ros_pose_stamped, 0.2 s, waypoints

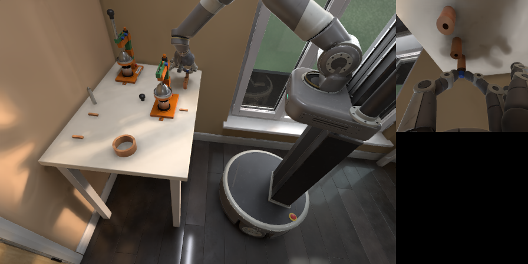R 706 -214 827, 5 -50 -87, 100 4 4, 9, tips 0 -18 175, 30 112 167, 0 14 177, -30 113 167. Base. Camera 312 767 1426, 19 -65 -74, -93 -35 8
pose: {position: {x: 0.7062, y: -0.2137, z: 0.8269}, orientation: {x: 0.673, y: 0.693, z: -0.166, w: 0.200}}
gripper: {position: 0.0087}
thumb: {thumb_x: 0.0000, thumb_y: -0.0183, thumb_z: 0.1751}
index: {index_x: 0.0303, index_y: 0.1118, index_z: 0.1675}
middle: {middle_x: 0.0000, middle_y: 0.0138, middle_z: 0.1769}
ring: {ring_x: -0.0303, ring_y: 0.1126, ring_z: 0.1667}
base: {forward: 0.0000, left: 0.0000, turn_left: 0.000}

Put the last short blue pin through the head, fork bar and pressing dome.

pose: {position: {x: 0.7063, y: -0.2137, z: 0.8377}, orientation: {x: 0.672, y: 0.694, z: -0.166, w: 0.199}}
gripper: {position: 0.0000}
thumb: {thumb_x: 0.0000, thumb_y: -0.0143, thumb_z: 0.1741}
index: {index_x: 0.0303, index_y: 0.1048, index_z: 0.1725}
middle: {middle_x: 0.0000, middle_y: 0.0077, middle_z: 0.1749}
ring: {ring_x: -0.0303, ring_y: 0.1046, ring_z: 0.1717}
base: {forward: -0.0002, left: 0.0000, turn_left: 0.000}
